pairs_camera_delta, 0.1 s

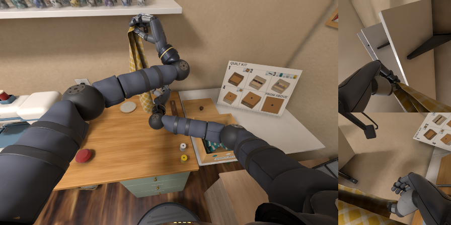R -65 -150 672, -52 -72 46, 85 -39 35, 31, tips 15 24 124, 21 70 125, 4 69 125, -13 70 121, -28 72 109. L -121 -306 452, -95 -29 13, -23 91 36, 0, tips 15 -42 125, 22 -53 126, 3 -51 126, -13 -47 122, -28 -49 109. Base. Head -8 48. Camera 657, 0 -67 -74

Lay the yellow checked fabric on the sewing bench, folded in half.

R: position x=-6 y=-2 z=-1 grip=-1 thumb thumb_x=+0 thumb_y=+0 thumb_z=+0 index index_x=+0 index_y=+1 index_z=+0 middle middle_x=+0 middle_y=+0 middle_z=+0 ring ring_x=+0 ring_y=+0 ring_z=+0 little little_x=+0 little_y=+1 little_z=+0 | L: position x=+0 y=+0 z=+0 thumb thumb_x=+5 thumb_y=-36 thumb_z=-18 index index_x=-3 index_y=+23 index_z=-11 middle middle_x=+1 middle_y=+11 middle_z=-6 ring ring_x=+0 ring_y=+0 ring_z=+0 little little_x=+0 little_y=+0 little_z=+0 | base forward=+0 left=+0 turn_left=+0.0
